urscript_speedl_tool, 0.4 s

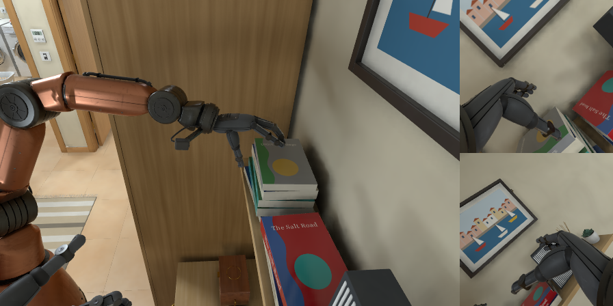R -127 263 158, 70 -17 69, 68 -12 -72, 81, tips 13 -10 103, 18 89 104, 3 90 105, -11 90 102. L 76 345 480, 58 80 -16, -80 60 3, 81, tips 13 10 103, 18 -89 104, 3 -89 105, -11 -90 102. Camera 558, 2 59 81, 100 -4 0

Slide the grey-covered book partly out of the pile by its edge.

speedl(in_tool([0.000, 0.000, 0.000, 0.00, 0.00, 0.00]), a=5) # right
rq_move(0) # right
set_thumb([0.000, 0.000, 0.000]) # right
set_index([0.000, 0.000, 0.000]) # right
set_middle([0.000, 0.000, 0.000]) # right
set_ring([0.000, 0.000, 0.000]) # right
speedl(in_tool([0.009, -0.035, 0.044, -0.02, -0.18, 0.07]), a=5) # left
rq_move(0) # left
set_thumb([0.000, 0.000, 0.000]) # left
set_index([0.000, 0.000, 0.000]) # left
set_middle([0.000, 0.000, 0.000]) # left
set_ring([0.000, 0.000, 0.000]) # left
